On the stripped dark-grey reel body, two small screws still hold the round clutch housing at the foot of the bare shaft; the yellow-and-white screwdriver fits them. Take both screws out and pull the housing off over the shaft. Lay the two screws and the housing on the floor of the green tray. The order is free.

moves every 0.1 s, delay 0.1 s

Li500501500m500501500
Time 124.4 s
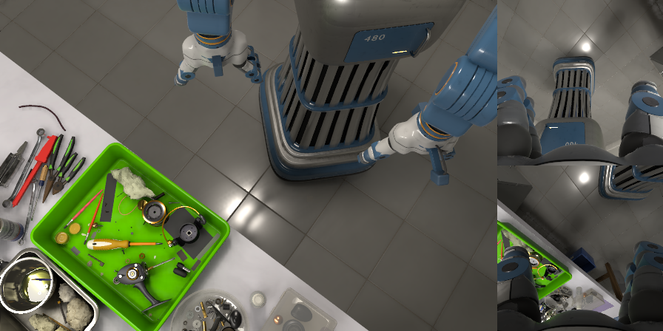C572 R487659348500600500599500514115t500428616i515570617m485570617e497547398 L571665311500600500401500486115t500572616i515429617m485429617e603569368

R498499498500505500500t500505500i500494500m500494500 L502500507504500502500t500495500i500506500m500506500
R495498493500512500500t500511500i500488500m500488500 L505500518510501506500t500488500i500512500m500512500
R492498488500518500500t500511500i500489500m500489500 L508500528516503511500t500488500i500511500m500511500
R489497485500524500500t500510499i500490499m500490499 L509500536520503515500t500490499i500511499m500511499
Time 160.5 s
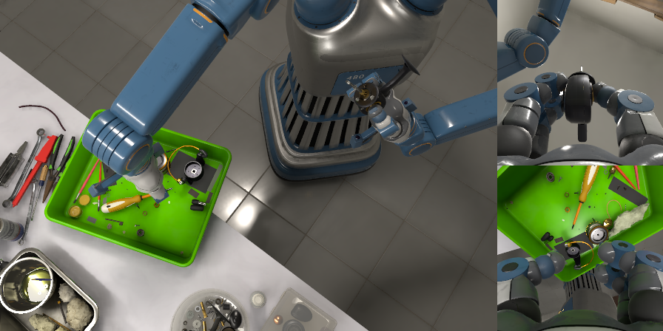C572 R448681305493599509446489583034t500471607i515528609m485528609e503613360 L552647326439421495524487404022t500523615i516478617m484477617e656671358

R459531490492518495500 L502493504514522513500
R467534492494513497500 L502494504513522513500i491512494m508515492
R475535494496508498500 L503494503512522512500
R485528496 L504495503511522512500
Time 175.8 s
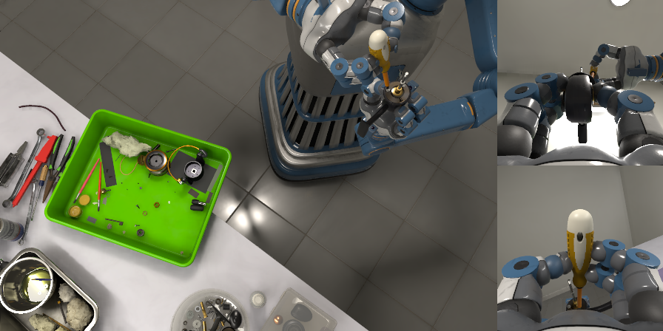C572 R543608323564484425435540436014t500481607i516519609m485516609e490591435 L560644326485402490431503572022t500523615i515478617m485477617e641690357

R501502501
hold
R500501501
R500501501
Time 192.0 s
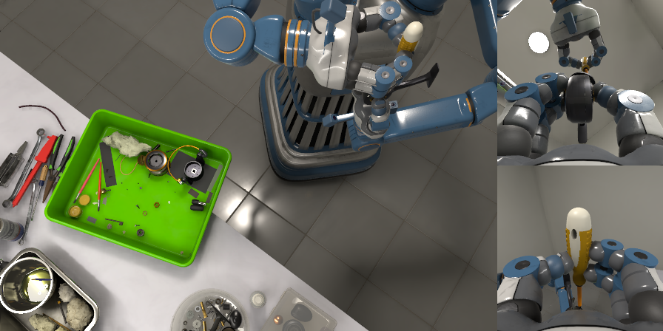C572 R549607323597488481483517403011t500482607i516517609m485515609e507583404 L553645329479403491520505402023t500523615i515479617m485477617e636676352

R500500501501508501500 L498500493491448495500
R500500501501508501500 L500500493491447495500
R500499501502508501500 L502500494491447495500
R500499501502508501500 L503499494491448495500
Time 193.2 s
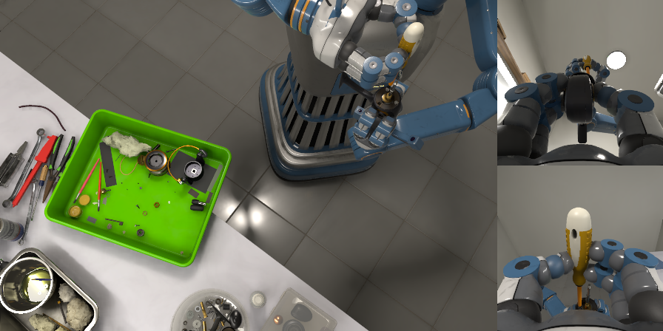C572 R549606324584494446449521417011t500482607i516517609m485515609e492589426 L557645322485402488546482587023t500523615i515479617m485477617e637684354

R500499500502508501500 L506497505491448495500
R501499501502508501500 L505498506491447495500
R500500501501508501500 L503498507490447495500
R500500501501508501500m499494495 L501498508491449495500
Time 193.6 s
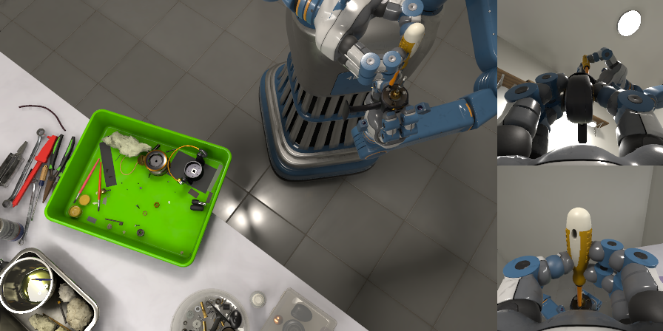C572 R549606324577496436439523424011t500482607i516517609m485515609e490591432 L560644324487401490468495595023t500523615i515479617m485477617e639687356

R500500501501507501500 L501499508492452496500
R500500501501506501500 L500499506492457496500
R500500500501505500500 L499499505494466497500
R500500500501504500500 L499499504495474498500
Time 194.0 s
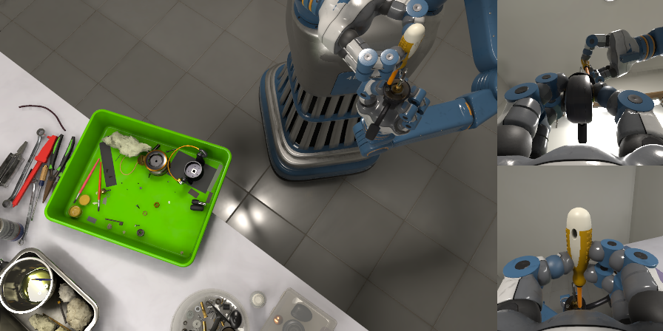C572 R549607324570499428430523432011t500482607i516517609m485515608e489592435 L560644327486401493413509549023t500523615i515479617m485477617e640691357

R501500501501503500500 L500499503497483498500
L500499502498490499500
L499499501499495499500
hold
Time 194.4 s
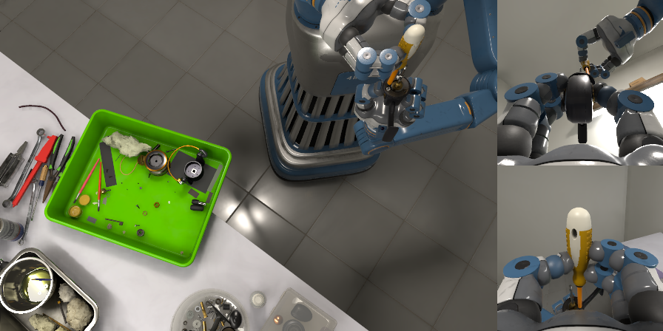C572 R549607324566499425427524435011t500482607i516517609m485515608e488593436 L560644328485401494403513521023t500523615i515479617m485477617e641693358

hold
hold
R500500499
R500500498
hold
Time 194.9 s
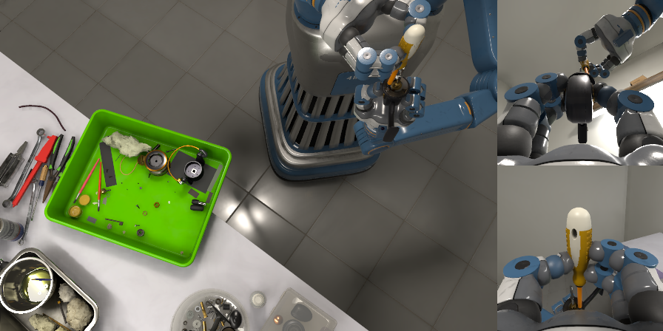C572 R549607324566499425428524435011t500482607i516517609m485515608e489593436 L560644328484401494403514520023t500523615i515479617m485478617e641693358

hold
hold
R500500500
hold
Li487512492m509513493
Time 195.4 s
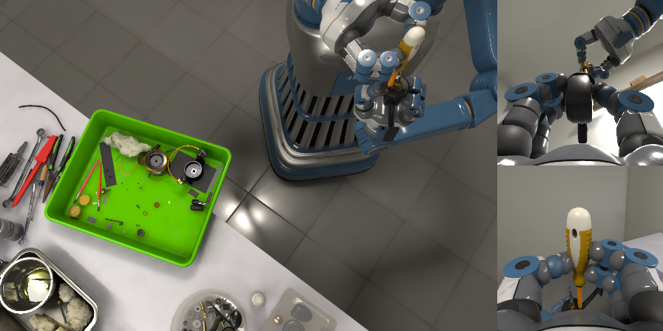C572 R549607323567499425428524435011t500482607i516517609m485515608e489592436 L560644328484401494403514520023t500523615i515479617m485478617e641693358

hold
hold
R500500500
hold
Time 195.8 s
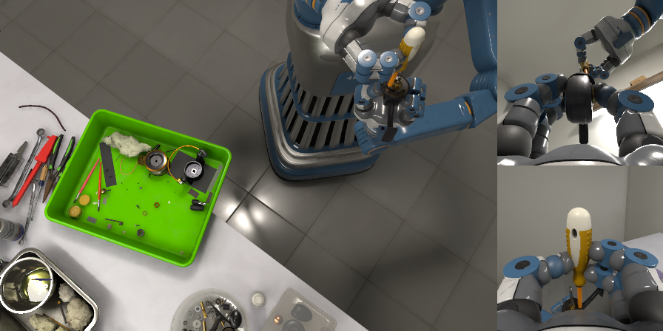C572 R549607323566499425428524435011t500482607i516517609m485515608e489592436 L560644328484401494403514520023t500523615i514478617m484478616e641693358

hold
R500500501
R500501501
hold
R500501500
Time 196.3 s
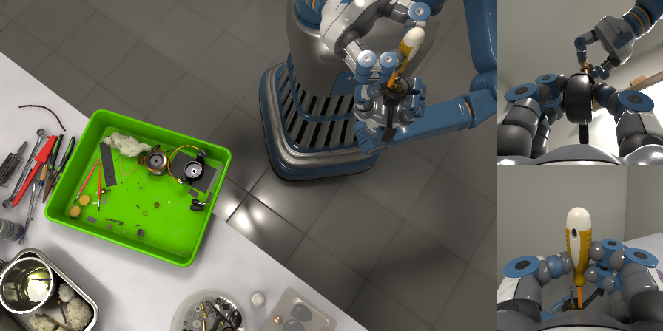C572 R549607323566499425428524435011t500482607i516517609m485515608e489592436 L560644328484401494403514520023t500523615i514478617m484478616e641693358

R501501500
R501502501
hold
Li489513492m511512494
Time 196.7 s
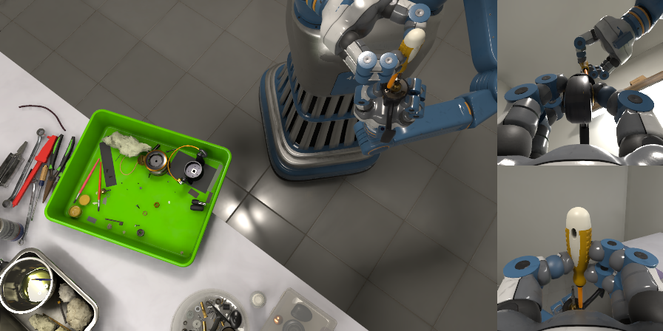C572 R550608323567499425428524435011t500482607i516517609m485515608e489592435 L560644328484402493403514520022t500523615i514478617m484478616e641693358

R500501500
hold
hold
R500499501
R499497500
